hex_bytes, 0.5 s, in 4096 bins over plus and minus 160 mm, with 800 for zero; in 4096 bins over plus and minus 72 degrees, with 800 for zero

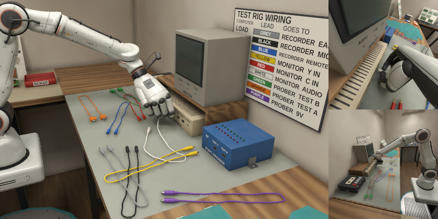R 13 487 1038, 31 94 17, 44 1 -90, 0, tips 25 54 154, 26 79 157, 9 65 89, -15 62 79, -31 59 72. Base. Camera 519, 0 40 92, 100 0 0

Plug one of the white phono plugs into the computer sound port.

83F80C81A800800800FFF8038597CC80D7B57CE800800800804800815800800800800800800
